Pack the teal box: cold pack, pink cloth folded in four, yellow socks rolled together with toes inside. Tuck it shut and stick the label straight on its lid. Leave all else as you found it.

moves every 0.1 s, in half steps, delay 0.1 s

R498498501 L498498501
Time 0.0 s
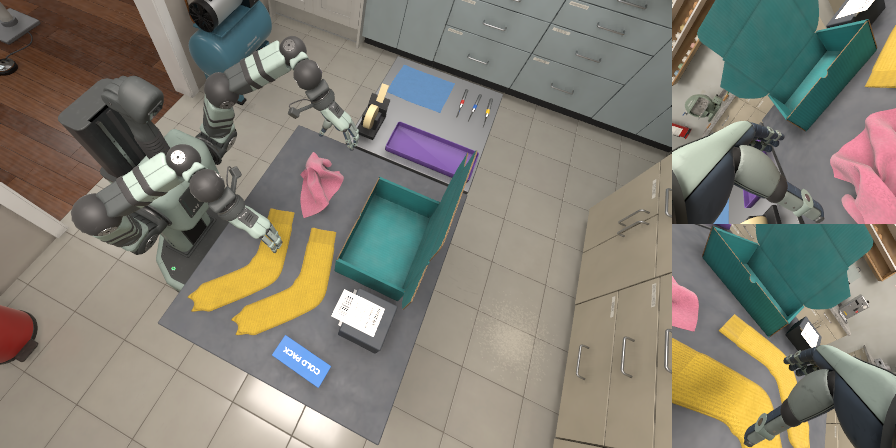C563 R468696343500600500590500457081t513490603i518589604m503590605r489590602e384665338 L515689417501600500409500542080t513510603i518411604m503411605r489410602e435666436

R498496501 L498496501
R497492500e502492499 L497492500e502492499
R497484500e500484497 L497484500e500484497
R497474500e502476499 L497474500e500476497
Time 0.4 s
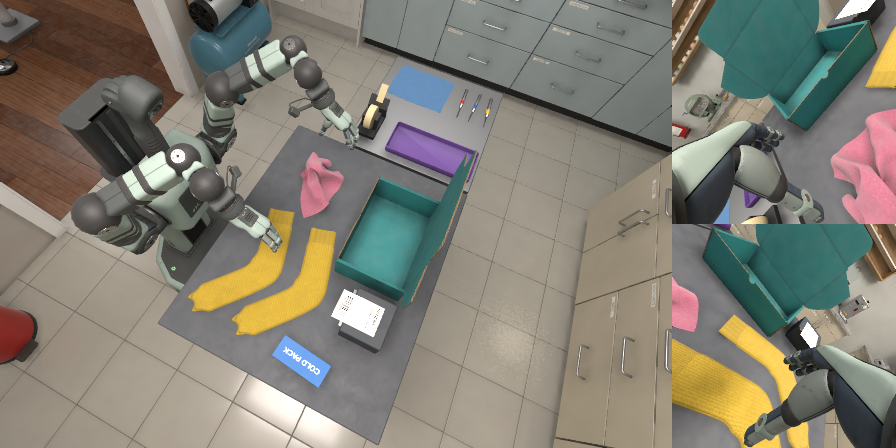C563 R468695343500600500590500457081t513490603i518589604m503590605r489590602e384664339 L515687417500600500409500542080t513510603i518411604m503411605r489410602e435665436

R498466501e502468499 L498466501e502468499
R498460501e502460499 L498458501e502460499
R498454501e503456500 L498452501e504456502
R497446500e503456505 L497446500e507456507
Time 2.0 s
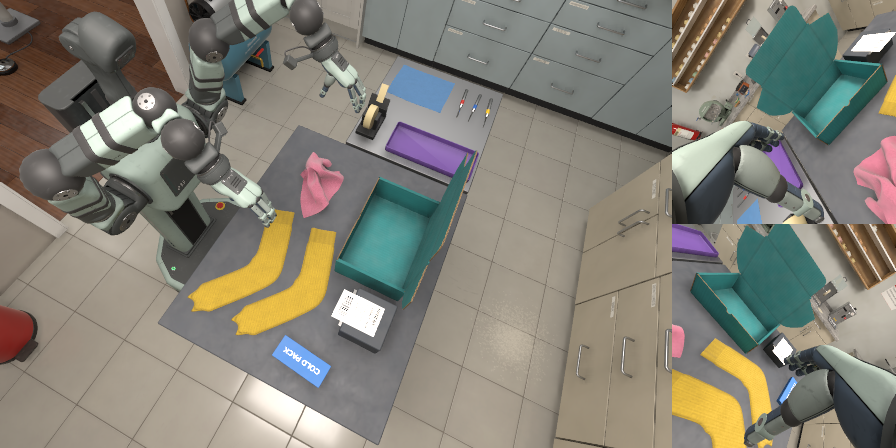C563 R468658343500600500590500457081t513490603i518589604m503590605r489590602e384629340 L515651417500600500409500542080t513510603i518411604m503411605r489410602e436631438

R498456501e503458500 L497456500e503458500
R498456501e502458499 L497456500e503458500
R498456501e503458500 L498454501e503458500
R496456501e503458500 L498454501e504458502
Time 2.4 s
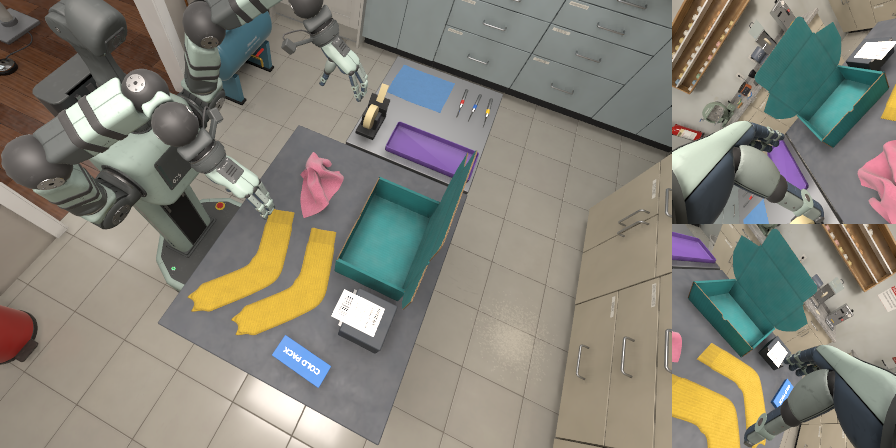C563 R468649343500600500590500457081t513490603i518589604m503590605r489590602e384620340 L515642417500600500409500542080t513510603i518411604m503411605r489410602e436622438

R496456501e502458499 L497456500e502458499
R497458500e502458499 L496458501e500460497
R497456500e503458500 L496458501e502460499
R498456501e503458500 L497456500e503460500
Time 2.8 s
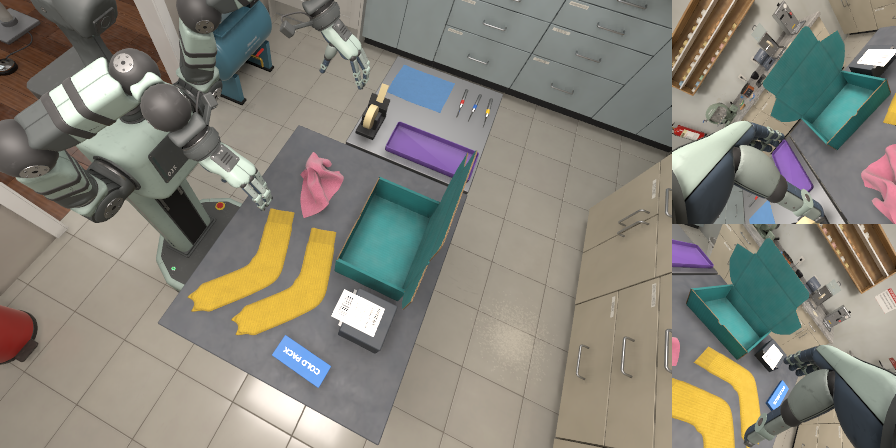C563 R468640343500600500590500457081t513490603i518589604m503590605r489590602e384611340 L515632417501600500409500542080t513510603i518411604m503411605r489410602e436612438

R498456501e503458500 L498456501e504458502
R498458501e503458498 L498458501e504460499
R497456500e503458500 L498456501e504458499
R497458500e502458499 L497458500e502458499
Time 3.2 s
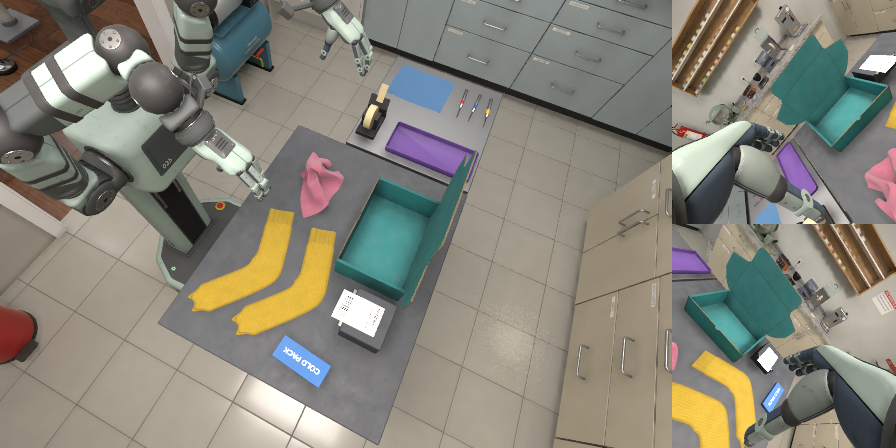C563 R468631343500600500590500457081t513490603i518589604m503590605r489590602e384602340 L515623417500600500409500542080t513510603i518411604m503411605r489410602e436603438

R496458501e502458499 L496458501e502458499
R497458502e503458498 L496456501e502458499
R497460500e502458496 L497460500e501458494
R497466500e501460492 L498466501e499458488
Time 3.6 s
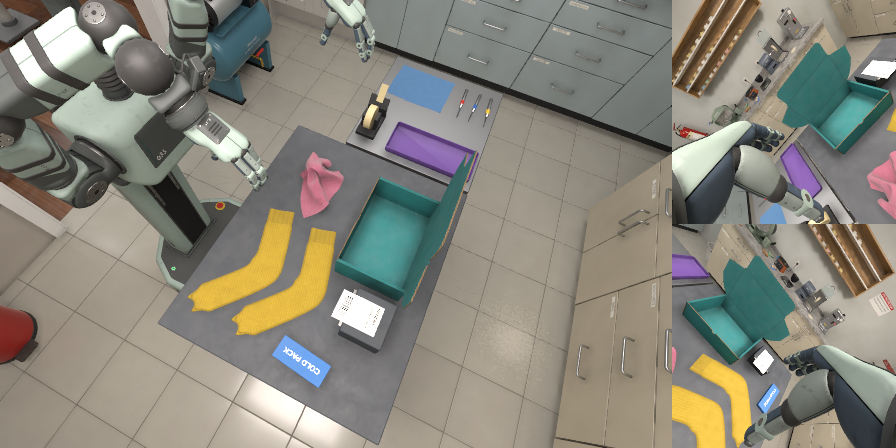C563 R468622343500600500590500457081t513490603i518589604m503590605r489590602e384593340 L515614417500600500409500542080t513510603i518411604m503411605r489410602e436594437

R497476500e503470493 L498476501e499470491
R497484500e503482498 L497484500e500482497
R498492501 L497492500e503494500
hold
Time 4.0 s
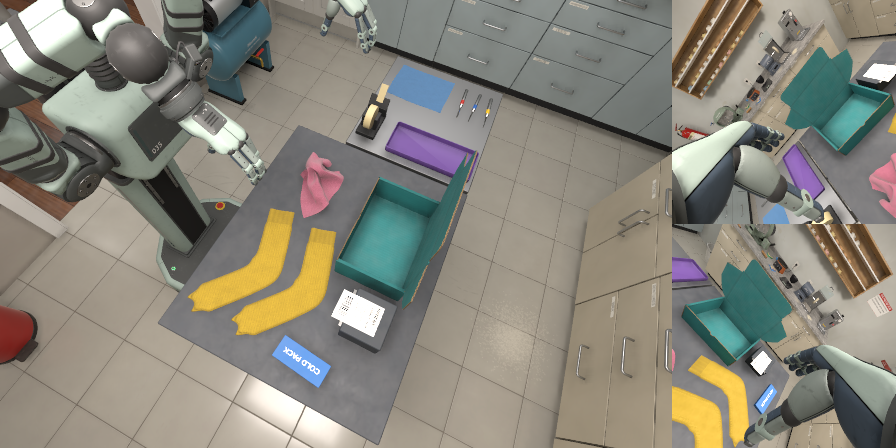C563 R468618343500600500590500457081t513490603i518589604m503590605r489590602e384586338 L515610417500600500409500542080t513510603i518411604m503411605r489410602e435587436

hold
hold
hold
B502499500
B509498500
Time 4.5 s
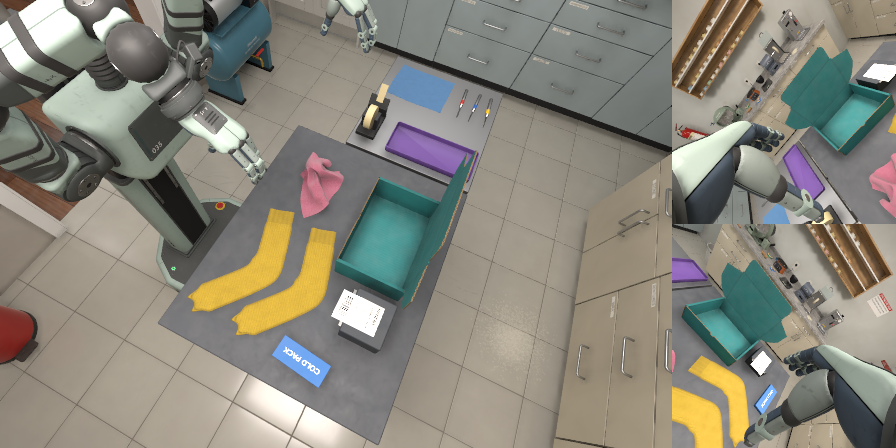C563 R468617343500600500590500457081t513490603i518589604m503590605r489590602e384586338 L515610417500600500409500542080t513510603i518411604m503411605r489410602e435587436

L497498500 B521495500
B534491500
B543488501
B547487501
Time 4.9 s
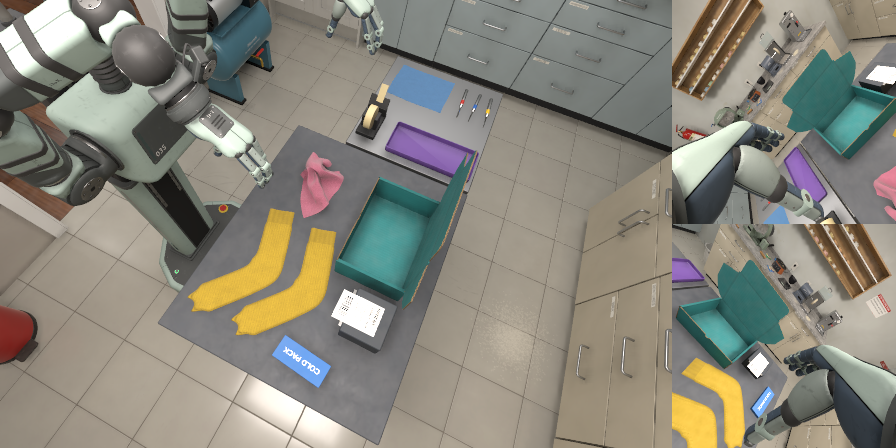C563 R473617339500600499590499457081t513490603i518589604m503590605r489590602e391586333 L520609413501600500409501542080t513510603i518411604m503411605r489410602e441587431

B549487500
B546488500
B538490500
B528493501
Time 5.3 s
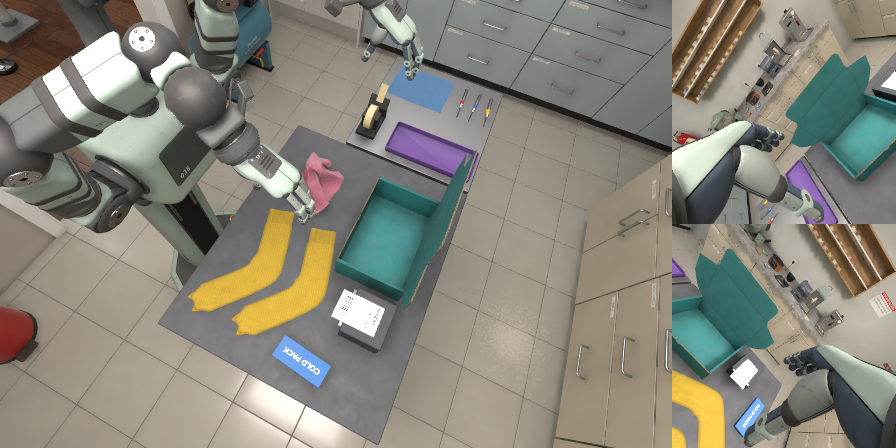C563 R491618324500600500590500457081t513490603i518589604m503590605r489590602e407586320 L538610397500600500409500542080t513510603i518411604m503411605r489410602e457587417

R489494508 B516496500
hold
hold
hold
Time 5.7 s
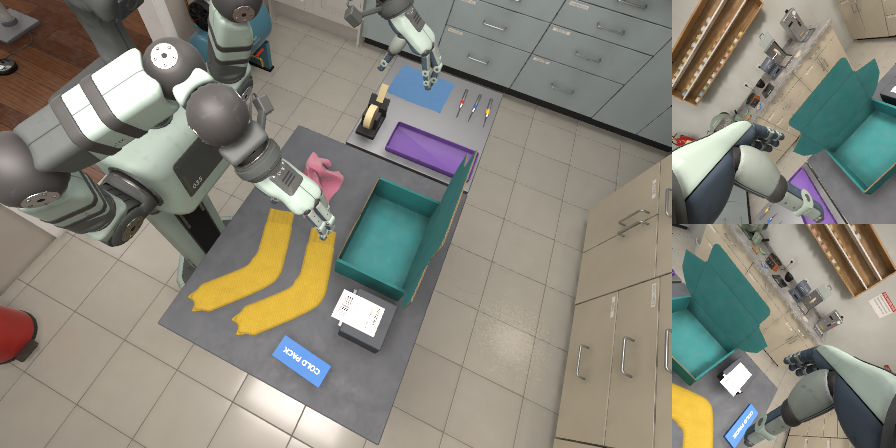C563 R497617319500600500590500457081t513490603i518589604m503590605r489590602e412586314 L544610393500600500409500542080t513510603i518411604m503411605r489410602e463587412

hold
hold
hold
hold
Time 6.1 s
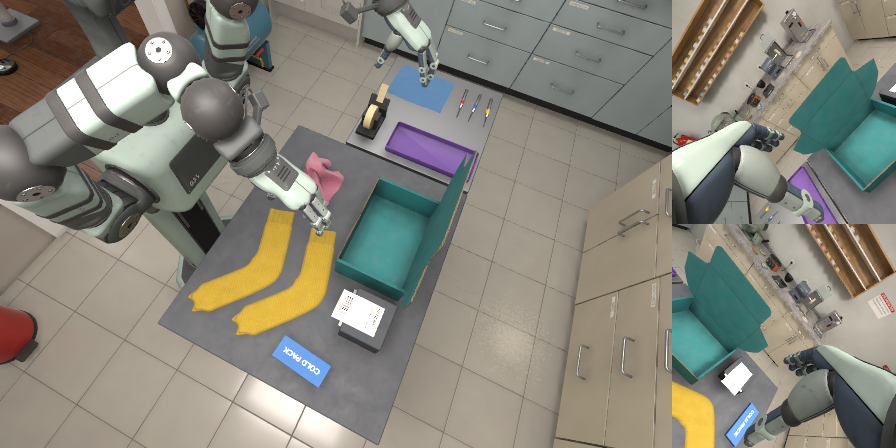C563 R496617320500600500590500457081t513490603i518589604m503590605r489590602e413586315 L543610394501600500409500542080t513510603i518411604m503411605r489410602e463587412

hold
hold
hold
R496516491499490498500t500501500i500499500m500499500r500499500
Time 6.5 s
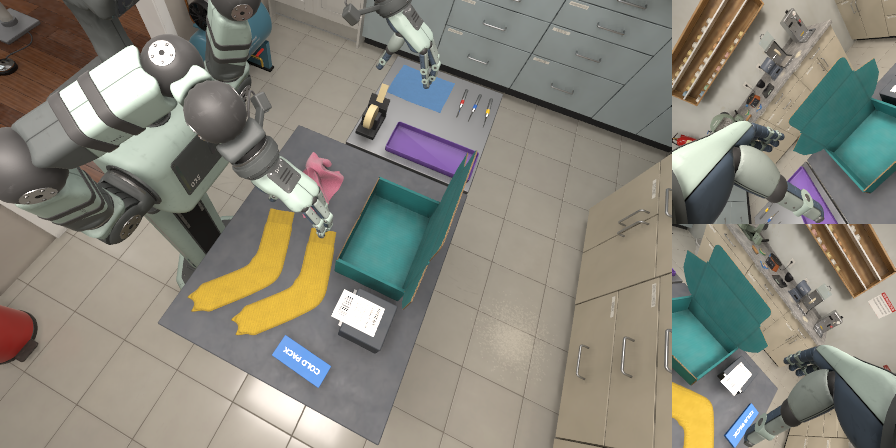C563 R496617319500600500590500457081t513490603i518589604m503590605r489590602e413586315 L543610393500600500409500542080t513510603i518411604m503411605r489410602e463587412

R494536477497478500500m500499500r500496500
R487558460494464499500t500509502i500495501m500497500
R480572451493454497500t500502501i500498501m500497500
R476582448493448497500
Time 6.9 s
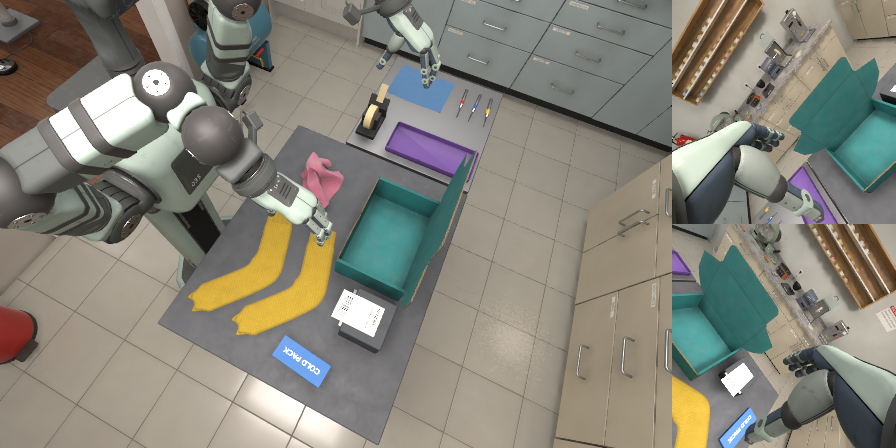C563 R496624315500600497596499471081t513492604i518587605m503588605r490586602e409589304 L544610394500600500409500542080t513510603i518411604m503411605r489410602e463587412

R478584447492446496500
R479586446492446496500
R480586448493446497500
R480584448492446499500
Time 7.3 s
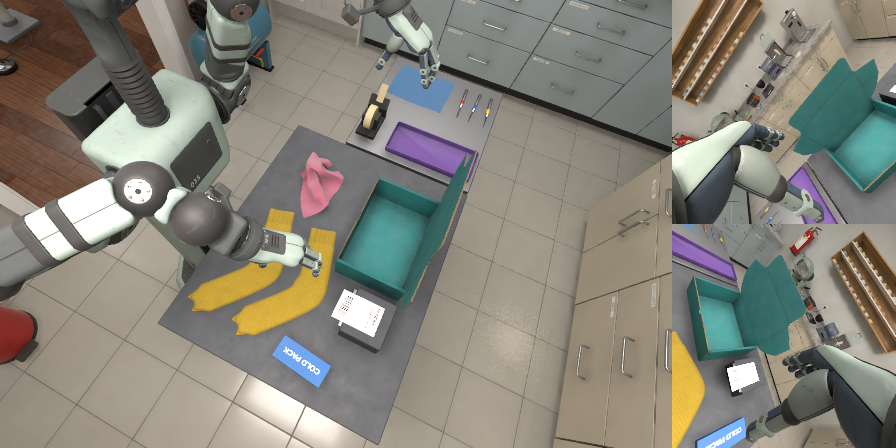C563 R491643303505600493599496510081t513493604i518586605m503586605r490586602e400602283 L543610393500600500409500542080t513510603i518411604m503411605r489410602e463587412

R480588448490446497500
R480586448490446497500
R479586446492446499500e490564461
R482588447492446499500e498556470
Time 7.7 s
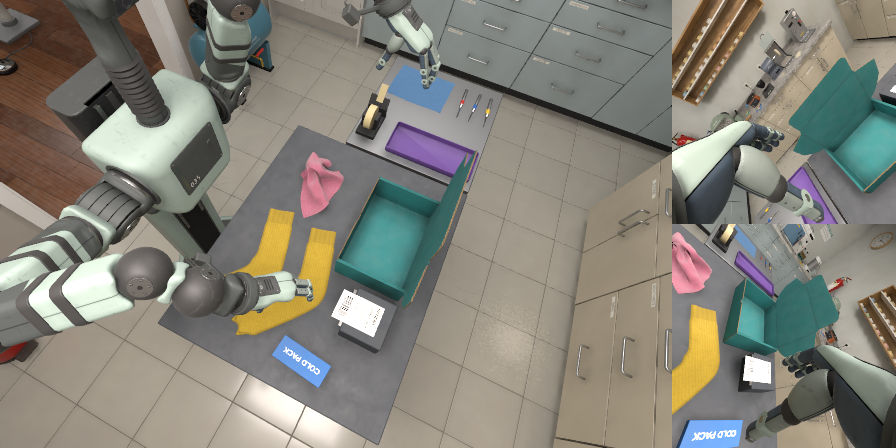C563 R488661292510599489588496548081t513493604i518586605m503586605r490586602e395616272 L543610393500600500409500542080t513510603i518411604m503411605r489410602e463587412

R486594446492446496500
R498596448493452497500
R510602451493460497500
R524598461494472499500
